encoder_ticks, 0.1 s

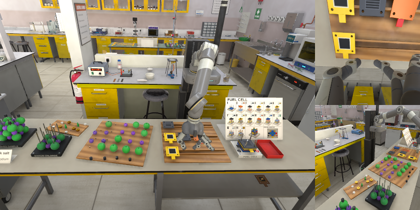R joints 7 64 -14 59 -4 69 -132, 755 -168 99, 0 1 -100, -3 100 1, 35, tips 0 -31 176, 30 122 160, 0 28 178, -30 119 162. Torso joints 873. Base. Camera 1484 -381 775, -87 3 -49, 1 100 3
2126,2771,1888,2722,2003,2838,548,35,0,-31,176,30,122,160,0,28,178,-30,119,162,873,0,0,2048

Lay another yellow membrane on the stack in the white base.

2178,2826,1892,2626,1984,2882,507,35,0,-31,176,30,126,156,0,28,179,-30,124,157,873,0,0,2048
